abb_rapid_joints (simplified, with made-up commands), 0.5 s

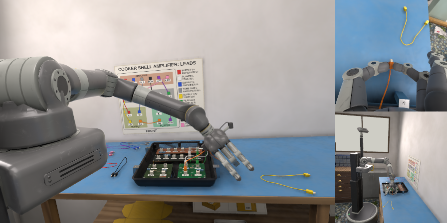R joints -33 88 -65 97 -91 -32 -77, 646 -288 43, 19 -59 -79, -89 -44 12, 7, tips 0 -17 158, 30 102 173, 0 14 161, -30 103 172. Torso joints 887. Base. Camera -128 -424 437, 85 50 -19, 49 -87 -8
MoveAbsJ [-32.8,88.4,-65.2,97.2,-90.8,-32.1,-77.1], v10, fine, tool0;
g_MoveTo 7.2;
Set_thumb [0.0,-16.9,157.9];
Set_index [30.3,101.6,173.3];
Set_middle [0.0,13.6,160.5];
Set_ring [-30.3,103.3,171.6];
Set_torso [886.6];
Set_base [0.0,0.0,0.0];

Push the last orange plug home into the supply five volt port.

MoveAbsJ [-33.2,87.3,-66.2,98.0,-91.5,-33.2,-76.8], v30, fine, tool0;
g_MoveTo 0.0;
Set_thumb [0.0,-10.8,154.0];
Set_index [30.3,97.0,175.8];
Set_middle [0.0,2.7,154.6];
Set_ring [-30.3,94.1,176.7];
Set_torso [885.0];
